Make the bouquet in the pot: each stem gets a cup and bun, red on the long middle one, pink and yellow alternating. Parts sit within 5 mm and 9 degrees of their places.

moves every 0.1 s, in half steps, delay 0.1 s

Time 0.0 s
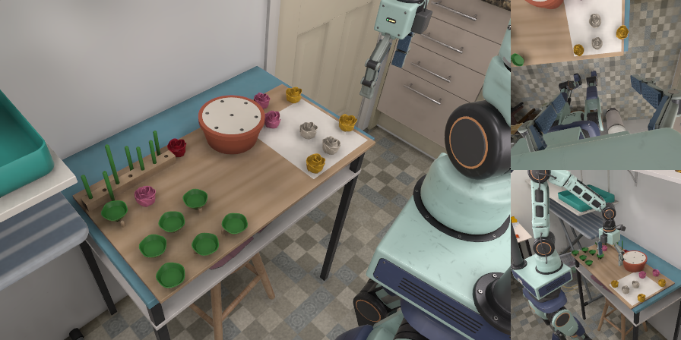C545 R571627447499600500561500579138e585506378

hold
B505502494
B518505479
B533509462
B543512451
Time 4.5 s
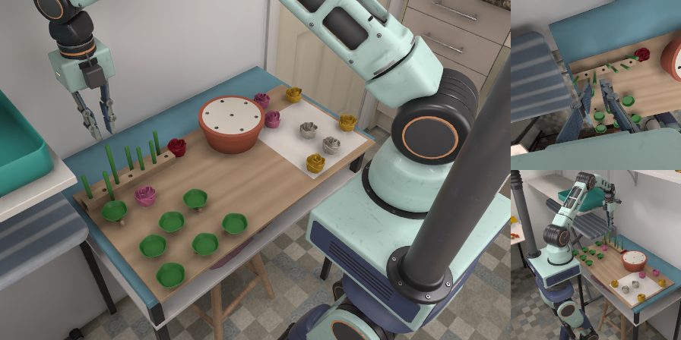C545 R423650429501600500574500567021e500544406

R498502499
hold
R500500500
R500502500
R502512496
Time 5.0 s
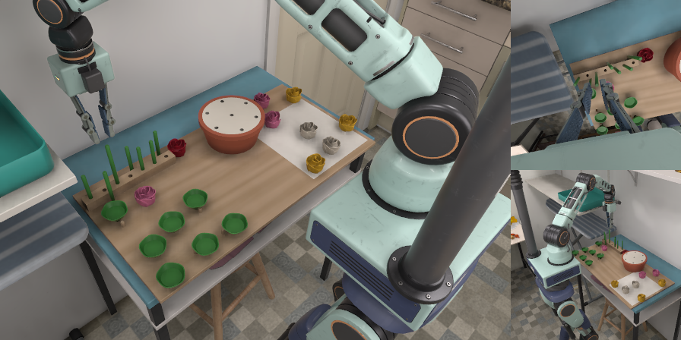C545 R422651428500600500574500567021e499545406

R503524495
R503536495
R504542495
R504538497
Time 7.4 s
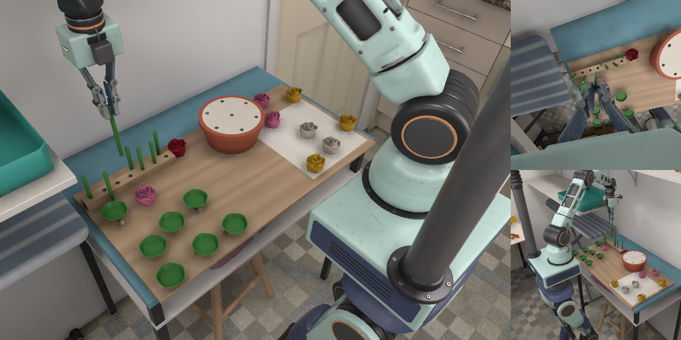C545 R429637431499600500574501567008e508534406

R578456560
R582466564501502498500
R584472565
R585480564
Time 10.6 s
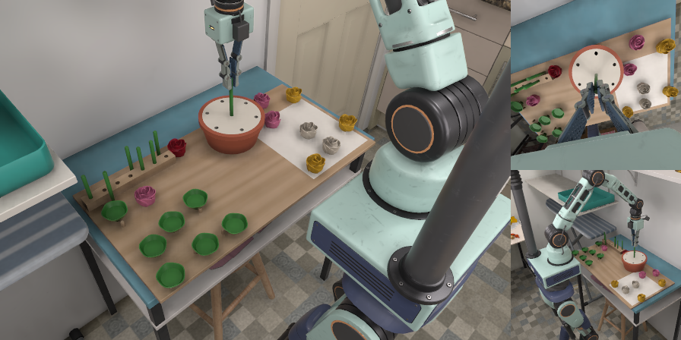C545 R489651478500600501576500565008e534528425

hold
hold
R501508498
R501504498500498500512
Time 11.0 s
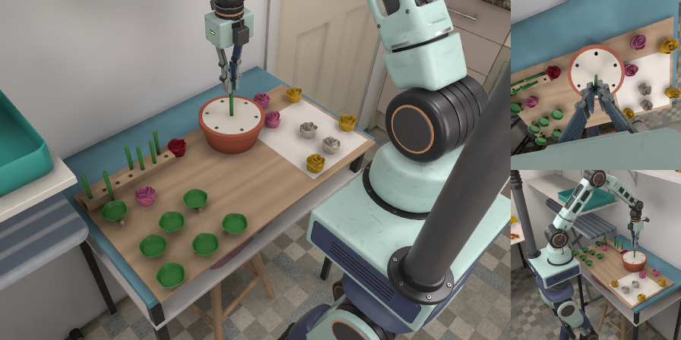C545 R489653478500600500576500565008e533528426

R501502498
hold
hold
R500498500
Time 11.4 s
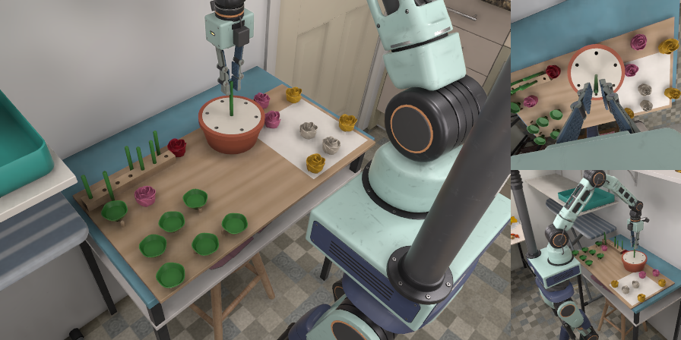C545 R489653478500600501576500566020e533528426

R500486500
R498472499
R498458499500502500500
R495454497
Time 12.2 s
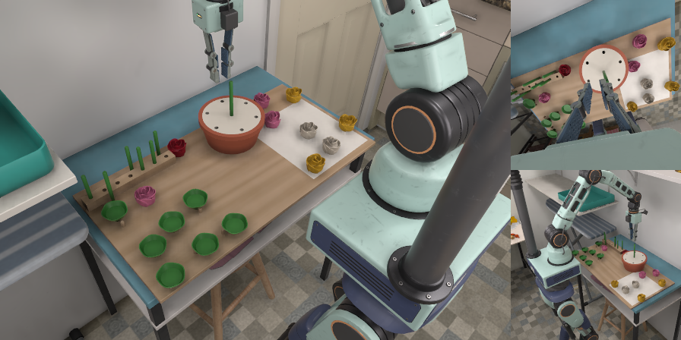C545 R481641473500600501578500562020e533525421

R406530450500508500500
R405536449500508500500
R410544452500508500500
R414548453501508503500
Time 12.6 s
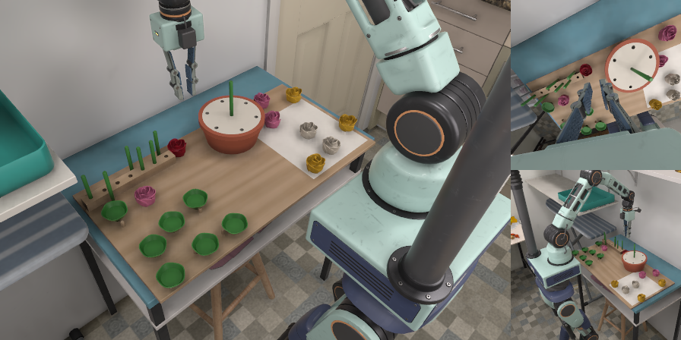C545 R460648463501600500582499557020e521531419

R423554458501508503500
R433556465499508502500
R457548479499506502500
R480534490501504503500
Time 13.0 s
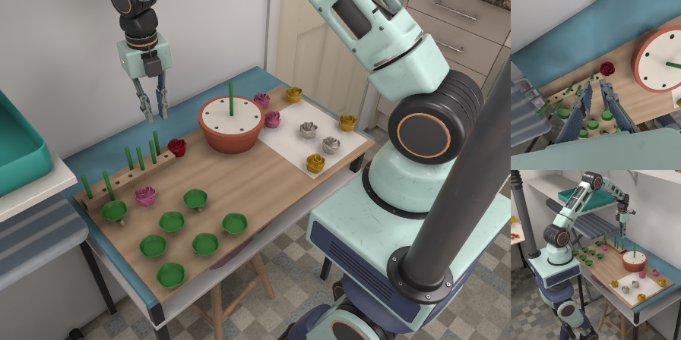C545 R445660454501600499585500552020e508541417

R495516497
hold
R500500500500500500500
hold
R500502500
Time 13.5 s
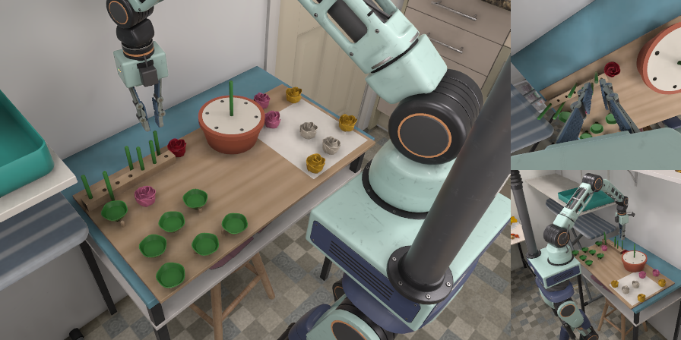C545 R443663453500600500586500551020e506544417

R499510502
R499522502
R500536504
R501542503
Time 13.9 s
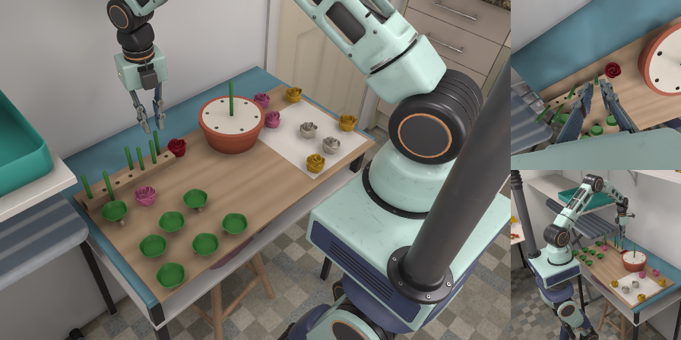C545 R443666454500600500586500551020e505545418

R500538500
R500528500
R500514500
R500504500
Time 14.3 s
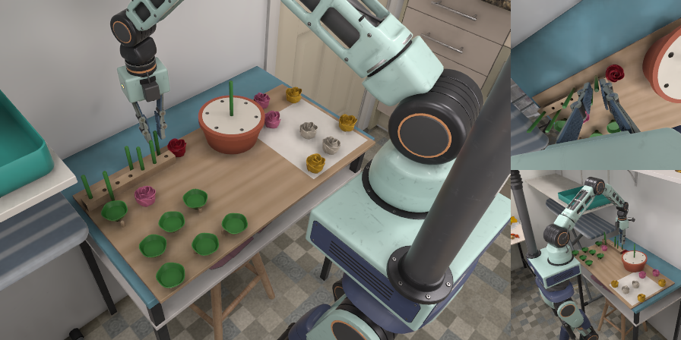C545 R443674454500600500586500551020e503550419

hold
R500500500500500500480
hold
hold
hold
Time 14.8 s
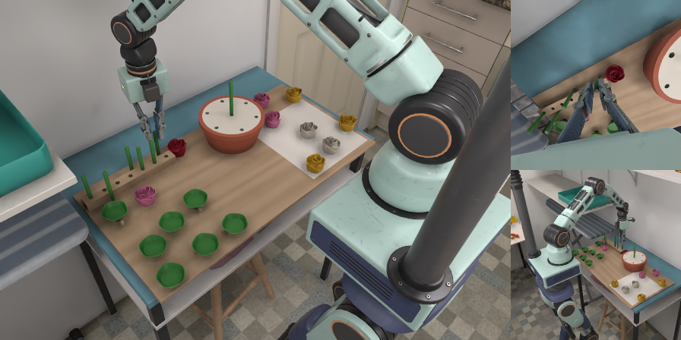C545 R443674454500600500586500551009e503550419

hold
hold
R501494498
R500482500
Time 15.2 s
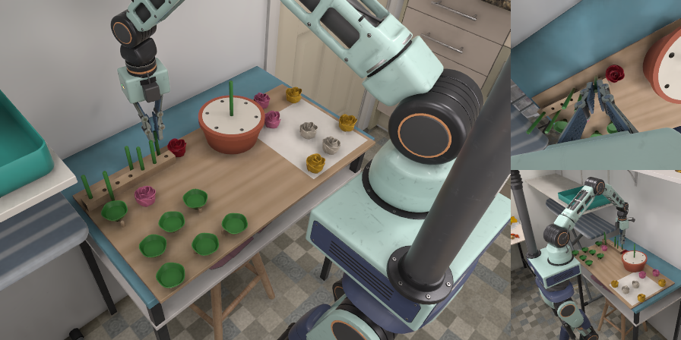C545 R443674454500600500586500551008e503550419

R500466500
R500450500
R505444504
R514448511
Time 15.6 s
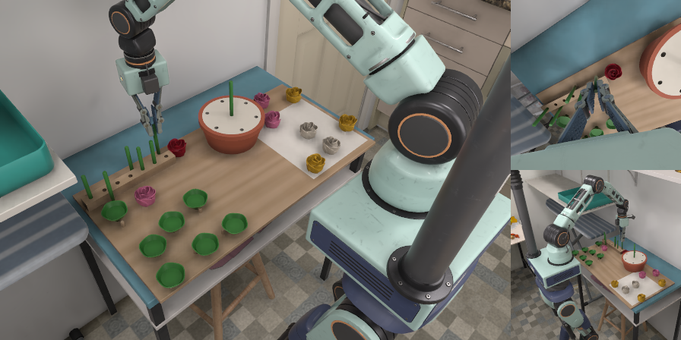C545 R443668454500600500586500551008e505546418

R532452527
R552450543
R565448554498498499500
R570454561
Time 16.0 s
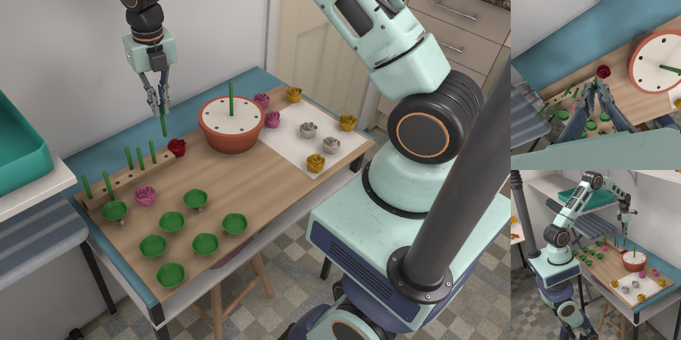C545 R450655459500600500586500551008e512539418

R572460566
R573464569501498498500
R575470565
R578474565
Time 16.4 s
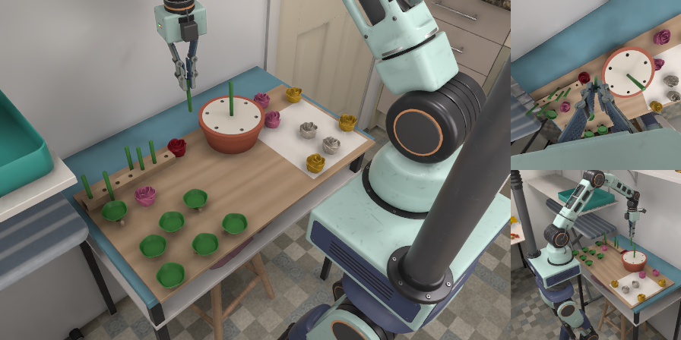C545 R465646473500600500585500552008e522533423

R583478558500498500500
R590482553
R588490543e548486517
R583502531
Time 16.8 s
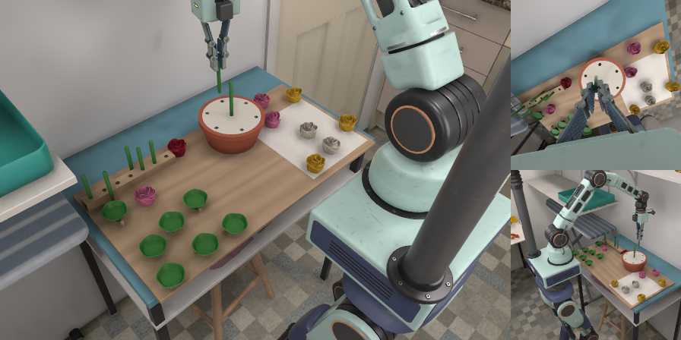C545 R484641486500600500584500554008e532529426

R566510521501498498500
R537518507
R517516502
hold
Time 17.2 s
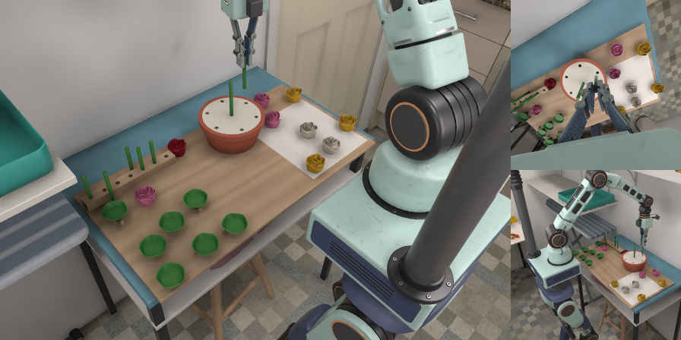C545 R497643491500600500584500554008e538528429

hold
hold
R500512500
R502524501
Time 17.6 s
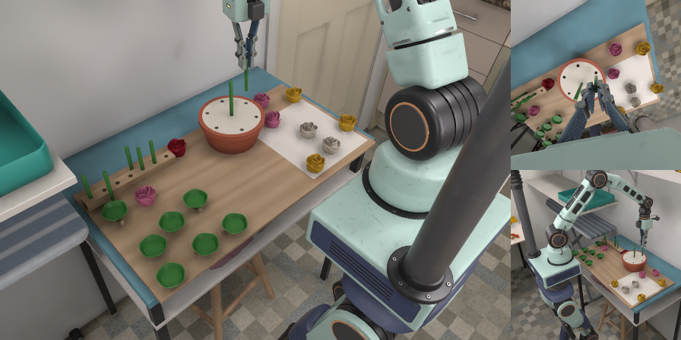C545 R498644491500600501584499554008e538528429

R501536503
R501538503
R502534501
R500526500
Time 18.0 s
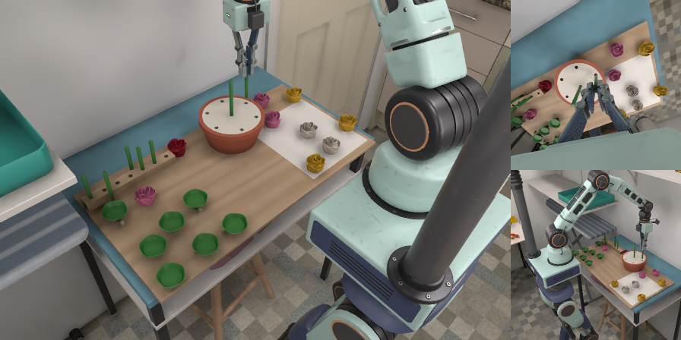C545 R498651492501600500584499554008e537531431

R500520500
R500520500
R500524500
R501532498
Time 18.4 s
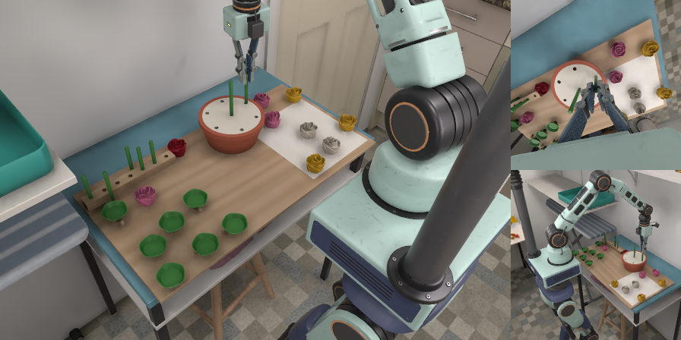C545 R498656492500600500584500554008e536533433

R501544498
R501550498498500499500
R501548498
R501540498
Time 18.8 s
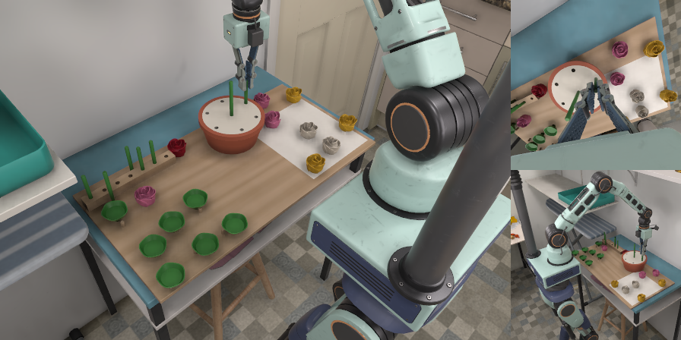C545 R498660492500600501584499554008e535536435

R501528498
hold
hold
R501510498
R501504498500500500512
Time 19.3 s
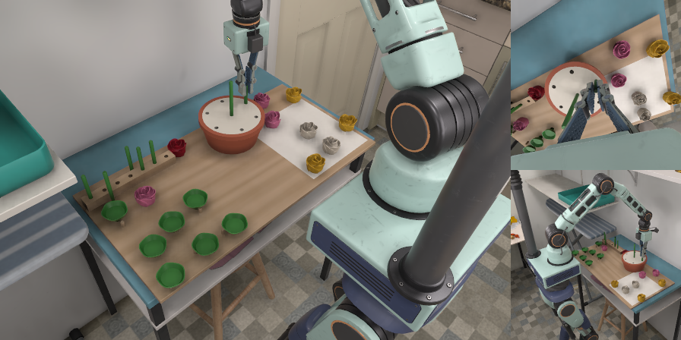C545 R498664492500600501584500554008e534537437

hold
R501502498
hold
R500496500
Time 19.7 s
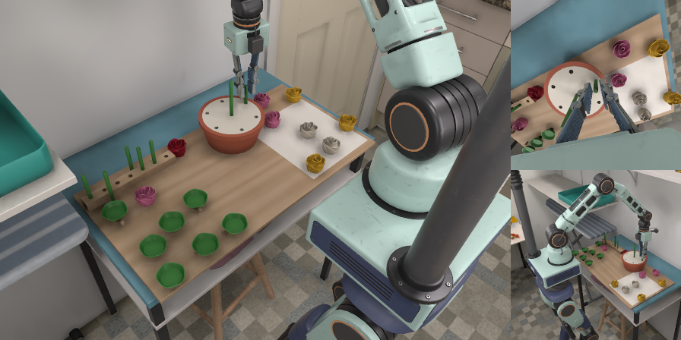C545 R498665492500600500584500554020e534537436

R500488500
R498474499
R494454499500504500500
R484440497500510500500
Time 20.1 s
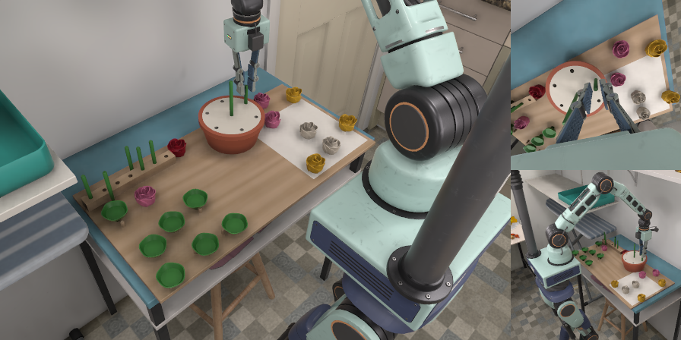C545 R498662492500600500584500554020e535535435

R460440487498516499500
R432448476500522500500
R416464461500526500500
R416480453500526500500
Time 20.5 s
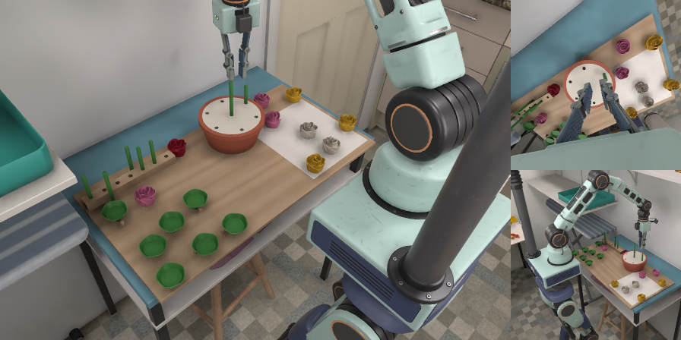C545 R490649489500600500590500544020e532531429

R416494444500526500500
R422504435500524500500
R425510430500524500500
R429514427500522500500
